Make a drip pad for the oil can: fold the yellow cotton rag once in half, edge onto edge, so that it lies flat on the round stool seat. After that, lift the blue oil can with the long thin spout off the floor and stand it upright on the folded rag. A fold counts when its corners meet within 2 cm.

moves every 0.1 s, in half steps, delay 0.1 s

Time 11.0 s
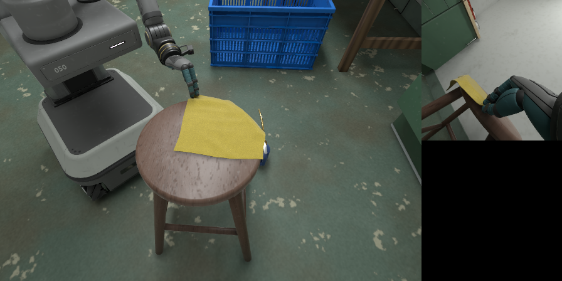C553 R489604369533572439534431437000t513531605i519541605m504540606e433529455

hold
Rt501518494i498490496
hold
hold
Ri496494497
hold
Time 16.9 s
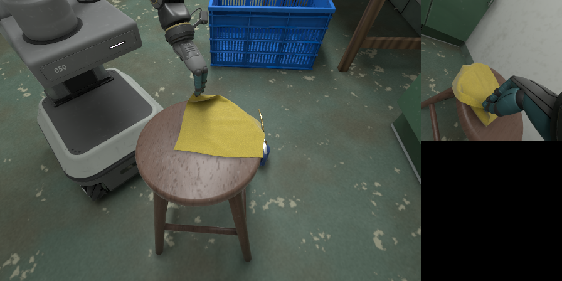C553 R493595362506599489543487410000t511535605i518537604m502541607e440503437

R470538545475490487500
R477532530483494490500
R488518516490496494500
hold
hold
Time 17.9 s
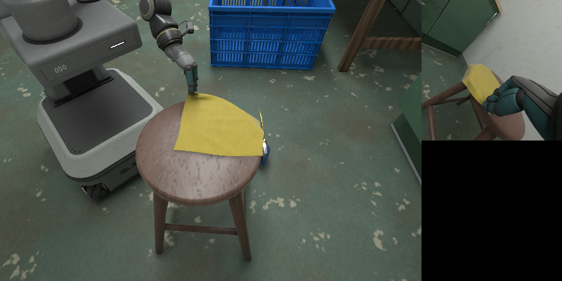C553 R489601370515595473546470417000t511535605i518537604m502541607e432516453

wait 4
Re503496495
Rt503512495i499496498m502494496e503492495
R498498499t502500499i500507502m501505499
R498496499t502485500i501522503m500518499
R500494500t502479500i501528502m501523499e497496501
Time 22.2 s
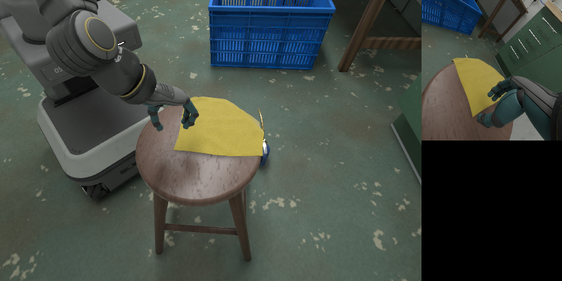C553 R481588328490599496594511533038t512514604i517565606m503565605e435491373

R498554496501498498500
R498558496
R496550495
R497538498500498500500
R498520499
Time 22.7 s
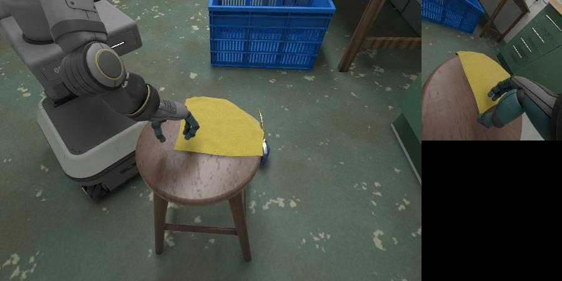C553 R481598328490599496593510535038t512514604i517565606m503565605e437496369

hold
R500500500
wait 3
R500500500
R500504500
R500508500
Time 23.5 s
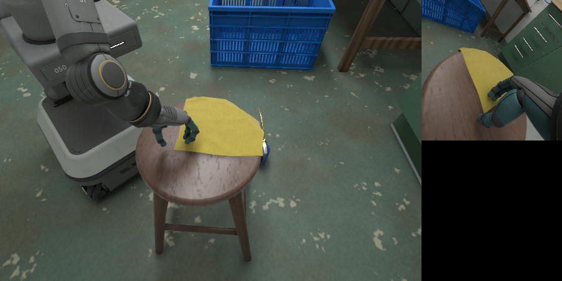C553 R481601327490599496593510535038t512514604i517565606m503565605e438498368

R498510499
R498510499
R500510500
R500510500
R500498500
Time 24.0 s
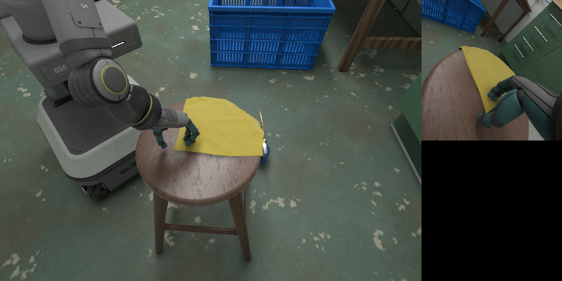C553 R481603328491599496593510535038t512514604i517564606m503565605e438499367

R498498499i501502500m500501500
hold
hold
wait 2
R472502476i499500500
R443504451
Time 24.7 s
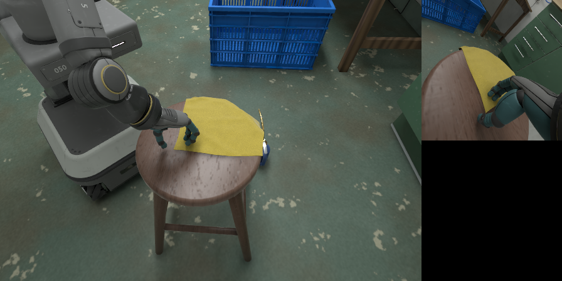C553 R481603327490599496593510535039t512514604i518565605m503565605e438499368

R420504432
R419504434501500498500
R432506447507500485500
R451510461511500471500
R465512474515500460500i500499499
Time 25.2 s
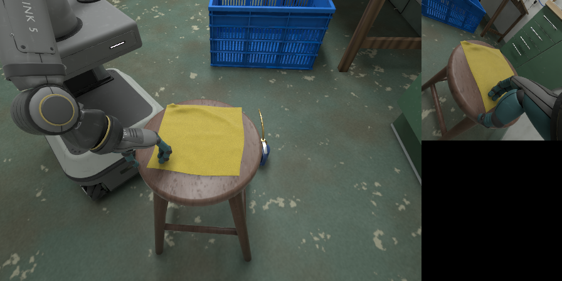C553 R466603315496600498593505535039t512514604i517566605m503565605e433501360

R470514477515500456500
R472514481517500454500
R474514482517502454500i500500501
R477514484517502457500m500498501
R479516485517500457500
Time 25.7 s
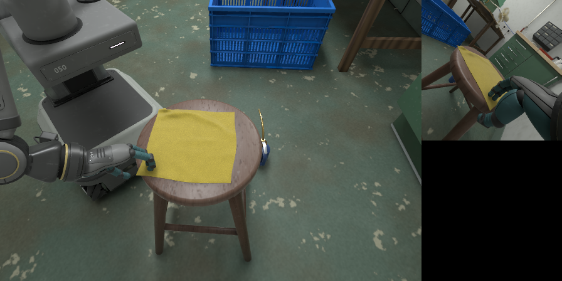C553 R461606311529595510589470534039t512514604i517565605m503566605e423510347

R481516486517500454500
R484514488517500454500
R497498493515500456500m500496499
R511482502515500460500i501499499
R514478504511500471500
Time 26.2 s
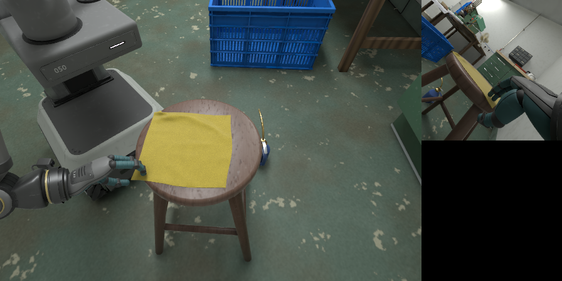C553 R459607309558578522573438528038t512514604i517565606m503564606e413525339

Rm500501500
hold
hold
Rt500503500i500498501m500497500
Rt500505500i499496501m500495500
Rm500495500
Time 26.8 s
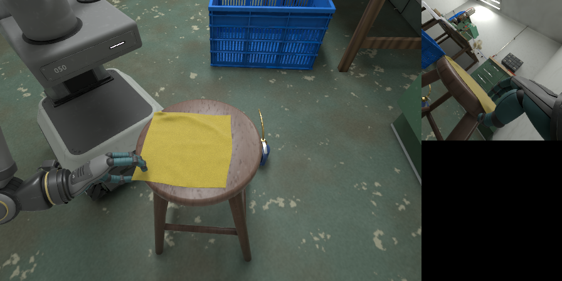C553 R461604309565572524567431526036t513515604i518564605m503563605e411528338

Rt500504500i500494500m500495500
Rt500504500i500493500m500495500
Rt500504500i500493500m500495500
Rt500504500i500493500m500495500
Rt500504500i500493500m500495500
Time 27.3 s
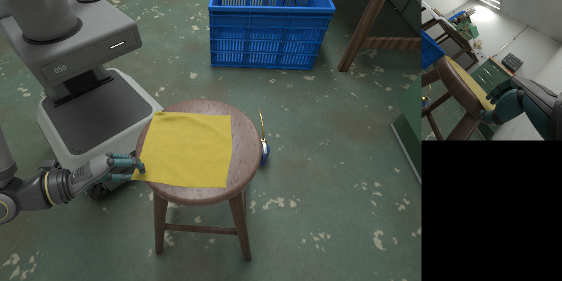C553 R461604309565572524567431526022t513521604i518555606m503555605e411528338

Rt500504500i500493500m500495500
Rt500504500i500493500m500495500
Rt500505500i500493500m500495500
Rt500505500i500493499m500494500
Rt500505500i500492498m500494500
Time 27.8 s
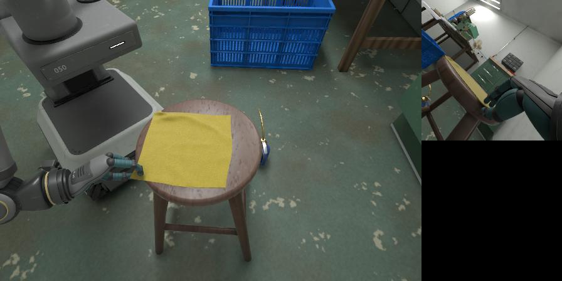C553 R461604309565572524567431526007t513527605i518545606m503548606e411528338

Rt500505500m500494500
Rt500505500m500494500
Rt500506500m500494500
Rt500507499
Ri500498499m500498498
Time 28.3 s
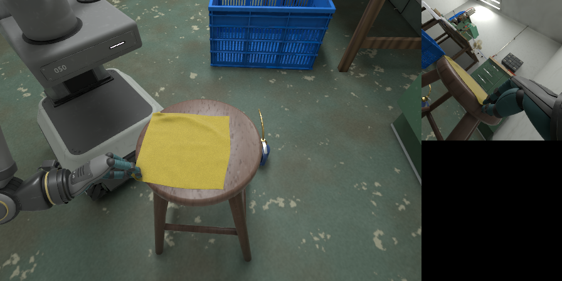C553 R461604309565572524567431526000t513531606i518541605m503540607e411528338

Rt500509497i499494498m501496497
R502500501t501514495i498491496m501494497
Rt501518493i498489495m501493496
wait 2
Rm500493497
hold
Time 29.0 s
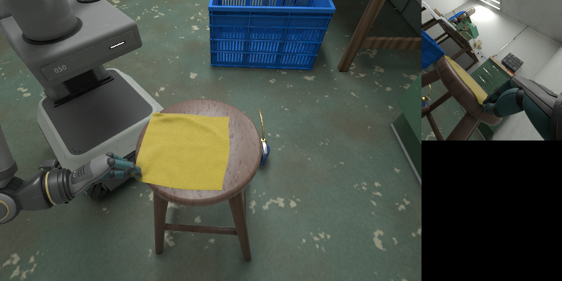C553 R461604309565572524567431526000t513532605i518541605m504540606e411528338

hold
hold
hold
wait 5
R502488501499504502500
R507476504498506508500
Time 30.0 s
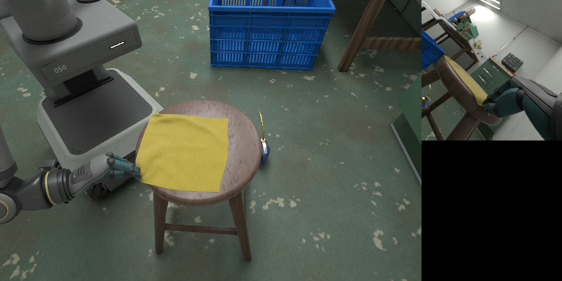C553 R461604309565572524567431526000t513533605i518540605m502538606e411528338

R518464513493506519500
R529464522491502530500
R541466530487496537500
R549472535485492540500
R553476537484490542500
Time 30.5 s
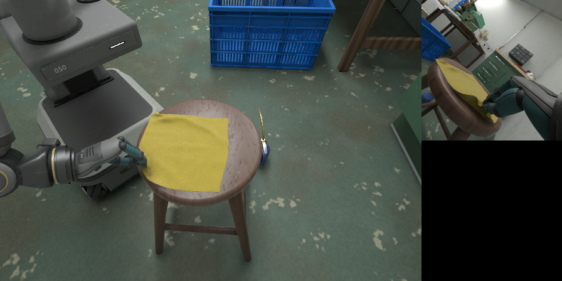C553 R466598313551584518579446529000t513534605i518540605m502538606e416514342

R554478538484492542500
R551482536484494542500
R550486533484496542500
R547492526484502542500
R546496521484506542500
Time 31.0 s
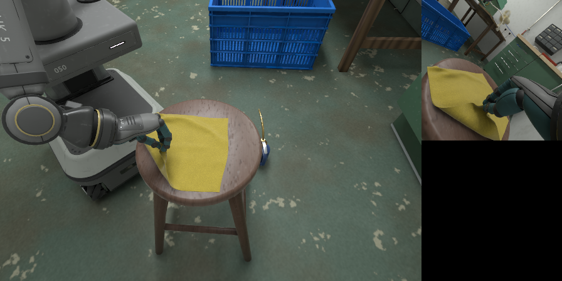C553 R477594321521597509590477538000t513534604i518541605m502538606e427500355

R544500513484512542500
R548504506487514541500
R556506497488520539500
R563508489489524538500
R565508479490528536500
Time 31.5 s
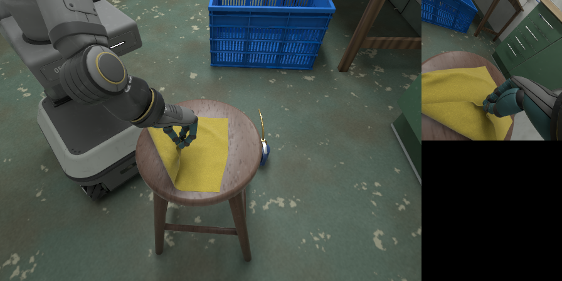C553 R485595323493600498595507531000t513534604i518541605m502538606e437498367

R562510468492532533500
R556512455496536526500
R550514446497538517500
R540518438500536504500
R531520437499532495500
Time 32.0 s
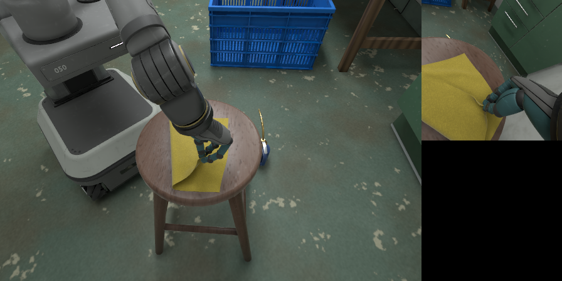C553 R499598314468595499595532504000t512534604i518541605m502538606e448511370

R518520443498526487500
R510518457498518485500
R502512473498510487500
hold
hold
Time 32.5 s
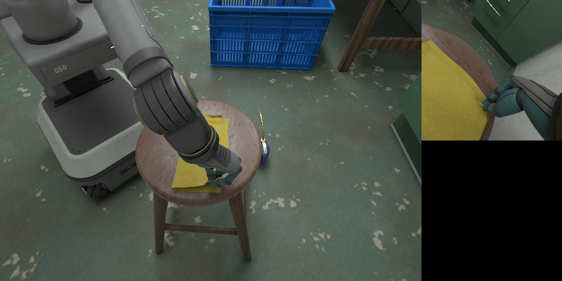C553 R503602304476597503596524488000t512534604i518541605m502538606e448521364

R500498500
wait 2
R505498499
R508500498
R511500497
R511500497
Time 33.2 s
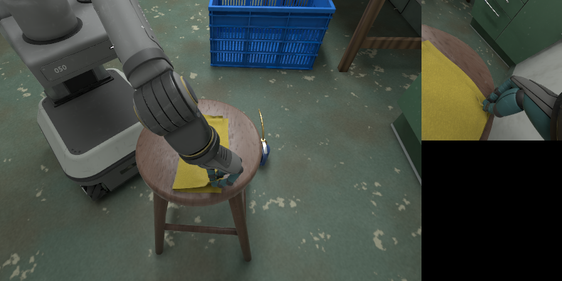C553 R504602304477597503596524488000t512534604i518541605m502538606e448522363

hold
hold
hold
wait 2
R500498496
R502498492
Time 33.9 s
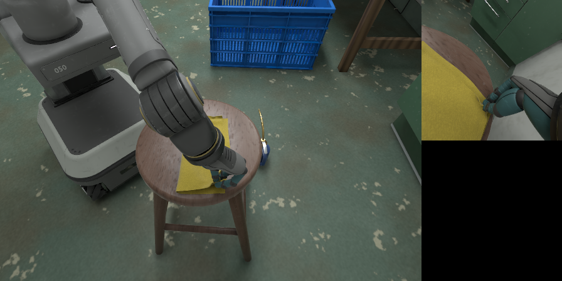C553 R505602304477597503596524488000t512534604i518541605m502538606e448524363

R502500489
R502500492
hold
hold
hold
